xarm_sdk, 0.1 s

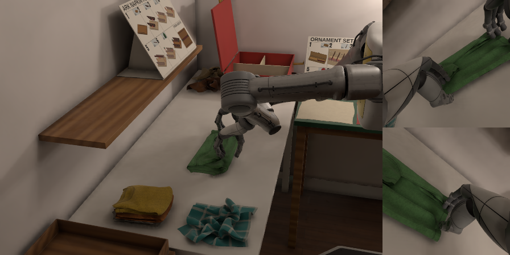R 623 -219 31, 0 0 -100, 100 0 0, 35, tips 14 25 134, 25 77 136, 7 76 136, -11 77 131. L 568 -12 41, 0 0 -100, -100 -4 0, 36, tips 14 -24 134, 25 -77 135, 6 -77 135, -11 -77 132. Base. Camera 240 1415 888, 29 -85 -45, -95 -30 -4
right.set_servo_cartesian([623.2, -219.0, 31.3, 180.0, -0.2, 90.3])
right.set_gripper_position(290)
right.move_thumb(14.4, 25.0, 134.2)
right.move_index(24.8, 76.7, 135.5)
right.move_middle(6.7, 76.4, 135.5)
right.move_ring(-11.2, 76.8, 131.0)
left.set_servo_cartesian([568.0, -11.9, 40.9, 179.8, 0.0, -87.4])
left.set_gripper_position(295)
left.move_thumb(14.3, -24.4, 133.9)
left.move_index(25.0, -76.6, 135.2)
left.move_middle(6.5, -76.6, 135.2)
left.move_ring(-11.5, -77.0, 131.7)
base.move(0.0, 0.0, 0.0)

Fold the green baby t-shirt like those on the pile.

right.set_servo_cartesian([622.4, -218.4, 32.1, 180.0, -0.2, 90.3])
right.set_gripper_position(291)
right.move_thumb(14.7, 24.8, 134.8)
right.move_index(24.9, 76.5, 135.5)
right.move_middle(6.7, 76.4, 135.6)
left.set_servo_cartesian([568.1, -11.6, 40.5, 179.8, 0.0, -87.4])
left.set_gripper_position(296)
left.move_thumb(13.8, -24.5, 133.5)
left.move_index(25.0, -76.7, 135.0)
left.move_middle(6.8, -77.3, 135.3)
base.move(0.0, 0.1, 0.0)
